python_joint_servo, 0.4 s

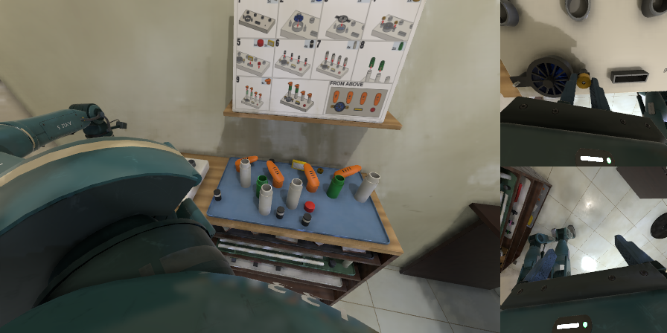R joints 91 92 -68 132 -74 107 -138, 282 -361 257, 0 0 -100, 0 -100 0, 110. L joints 90 126 -102 72 -86 79 -31, 38 740 95, 0 -1 -100, 39 -92 0, 25. Torso joints 411. Base. Head 49 41. Camera 84 64 527, 49 57 -66, 76 -65 0
right.servo_j([1.581, 1.605, -1.188, 2.303, -1.300, 1.860, -2.404])
right.gripper.move(0.110)
left.servo_j([1.572, 2.201, -1.785, 1.258, -1.504, 1.375, -0.546])
left.gripper.move(0.025)
torso.move(0.411)
base.move(0.000, 0.000, 0.000)
head.move(0.862, 0.720)

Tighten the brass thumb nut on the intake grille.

right.servo_j([1.568, 1.612, -1.195, 2.309, -1.313, 1.843, -2.408])
left.servo_j([1.619, 2.204, -1.803, 1.257, -1.531, 1.379, -1.454])
left.gripper.move(0.015)
torso.move(0.417)
head.move(0.860, 0.720)
